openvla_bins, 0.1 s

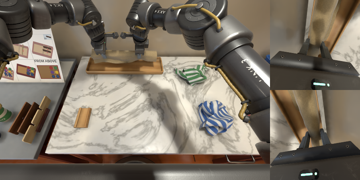R 25 -216 727, 0 25 97, 1 -97 25, 35. L -177 -218 730, 0 25 97, -1 97 -25, 37. Base. Head 0 54. Camera 1393, 0 -58 -81

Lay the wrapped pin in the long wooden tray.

128 126 133 128 128 128 74 129 126 133 128 128 128 78 128 128 128 128 128
